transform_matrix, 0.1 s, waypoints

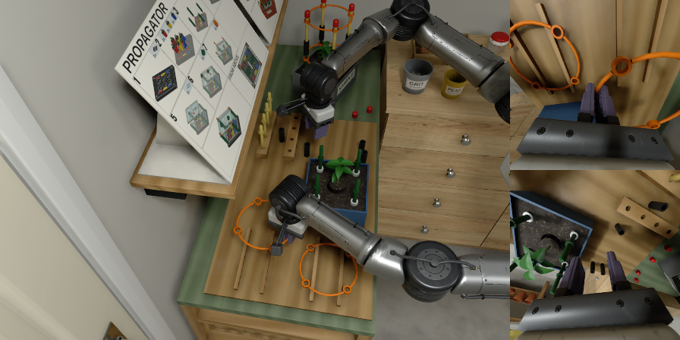R 553 -312 207, 0 1 -100, 34 -94 -1, 38. L 663 -25 121, 0 0 -100, 82 -57 0, 7. Base. Camera 726 545 1093, 1 -63 -77, -100 7 -7
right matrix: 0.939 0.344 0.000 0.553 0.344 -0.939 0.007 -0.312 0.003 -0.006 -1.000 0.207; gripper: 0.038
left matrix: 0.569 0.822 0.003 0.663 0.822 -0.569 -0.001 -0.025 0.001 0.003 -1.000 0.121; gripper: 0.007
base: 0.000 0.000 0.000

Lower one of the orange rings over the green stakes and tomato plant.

right matrix: 0.987 0.158 0.001 0.557 0.158 -0.987 -0.004 -0.355 0.001 0.004 -1.000 0.143
left matrix: 0.733 0.680 -0.004 0.647 0.680 -0.733 0.004 -0.047 0.000 -0.006 -1.000 0.175; gripper: 0.000
